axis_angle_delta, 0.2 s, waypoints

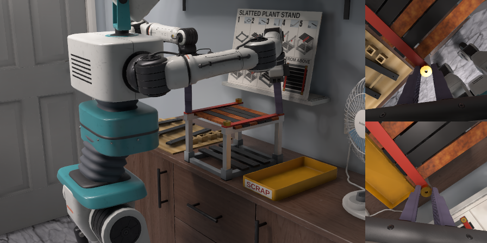R 615 -104 211, 16 1 -99, 64 76 11, 25. L 363 103 207, 0 -1 -100, -54 -84 0, 25. Base. Camera -528 -1361 642, 49 83 -27, 86 -51 -2

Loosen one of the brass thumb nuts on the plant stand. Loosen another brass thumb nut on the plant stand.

right position: 0.0 0.1 0.0; rotation: -0.14 -0.01 0.99 21.7; gripper: 0.0
left position: 0.0 0.0 0.1; rotation: 0.00 0.00 1.00 22.0; gripper: 0.1
base: 0.0 0.0 0.0
